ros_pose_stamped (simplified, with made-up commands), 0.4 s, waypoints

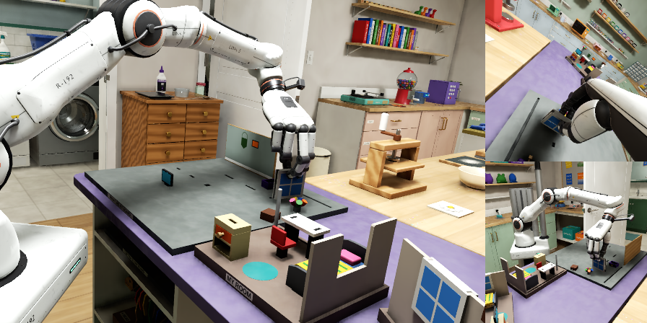R 595 431 99, 2 -3 -100, 49 -87 3, 9, tips 21 53 176, 33 83 177, 9 83 177, -14 57 87, -30 57 79. Base. Camera 459 -566 378, 1 97 -26, 100 1 10
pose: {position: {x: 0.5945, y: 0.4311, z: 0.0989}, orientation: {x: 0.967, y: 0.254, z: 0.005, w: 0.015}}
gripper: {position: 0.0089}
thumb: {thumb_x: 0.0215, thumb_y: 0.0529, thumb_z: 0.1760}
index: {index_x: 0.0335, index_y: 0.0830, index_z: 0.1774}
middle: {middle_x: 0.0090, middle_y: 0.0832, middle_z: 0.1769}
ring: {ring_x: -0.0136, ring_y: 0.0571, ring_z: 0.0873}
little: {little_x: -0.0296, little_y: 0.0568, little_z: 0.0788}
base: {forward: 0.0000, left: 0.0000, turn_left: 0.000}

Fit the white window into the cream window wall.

pose: {position: {x: 0.6010, y: 0.3721, z: 0.1438}, orientation: {x: 0.967, y: 0.253, z: 0.004, w: 0.015}}
gripper: {position: 0.0000}
thumb: {thumb_x: 0.0234, thumb_y: 0.0702, thumb_z: 0.1702}
index: {index_x: 0.0317, index_y: 0.0749, index_z: 0.1746}
middle: {middle_x: 0.0080, middle_y: 0.0753, middle_z: 0.1740}
ring: {ring_x: -0.0143, ring_y: 0.0584, ring_z: 0.0815}
little: {little_x: -0.0299, little_y: 0.0583, little_z: 0.0744}
base: {forward: 0.0000, left: -0.0001, turn_left: 0.000}
